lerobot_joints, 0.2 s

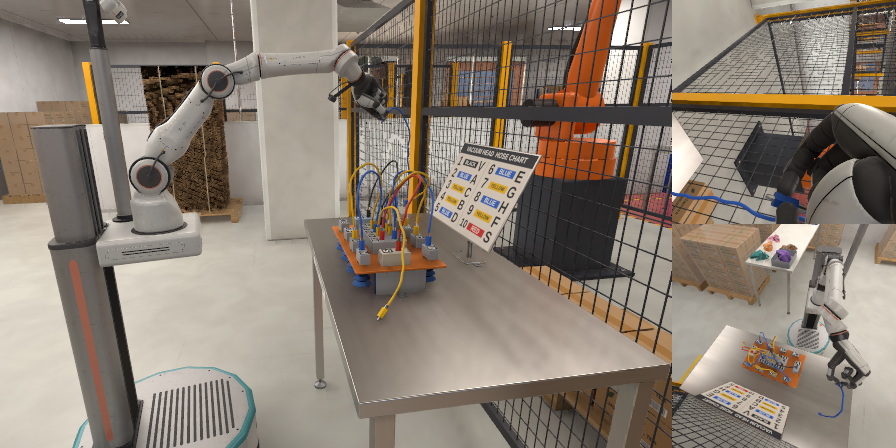R joints 4 33 53 -126 -59 86, 892 41 1321, 70 -19 -69, 25 97 -2, 0, tips 19 52 154, 27 78 158, 9 64 89, -14 61 79, -31 59 72. Torso joints 588. Base. Camera 205 -1385 1368, 31 91 -28, 95 -32 -1
{"j1.pos": 3.8, "j2.pos": 33.1, "j3.pos": 52.8, "j4.pos": -126.2, "j5.pos": -58.8, "j6.pos": 86.5, "grip.pos": 0, "thumb_x.pos": 19.0, "thumb_y.pos": 51.7, "thumb_z.pos": 153.6, "index_x.pos": 27.0, "index_y.pos": 78.0, "index_z.pos": 157.9, "middle_x.pos": 9.4, "middle_y.pos": 63.8, "middle_z.pos": 89.0, "ring_x.pos": -14.1, "ring_y.pos": 61.5, "ring_z.pos": 79.2, "little_x.pos": -31.4, "little_y.pos": 59.4, "little_z.pos": 71.9, "t1.pos": 587.9, "forward.pos": 0.0, "left.pos": 0.0, "turn_left.pos": 0.0}

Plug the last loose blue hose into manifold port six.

{"j1.pos": 3.3, "j2.pos": 37.1, "j3.pos": 48.8, "j4.pos": -128.3, "j5.pos": -52.6, "j6.pos": 88.1, "grip.pos": 0, "thumb_x.pos": 26.5, "thumb_y.pos": 73.4, "thumb_z.pos": 142.3, "index_x.pos": 30.6, "index_y.pos": 56.3, "index_z.pos": 142.5, "middle_x.pos": 9.4, "middle_y.pos": 63.8, "middle_z.pos": 89.1, "ring_x.pos": -14.7, "ring_y.pos": 62.1, "ring_z.pos": 78.9, "little_x.pos": -30.9, "little_y.pos": 59.7, "little_z.pos": 71.6, "t1.pos": 587.9, "forward.pos": 0.0, "left.pos": 0.0, "turn_left.pos": 0.0}
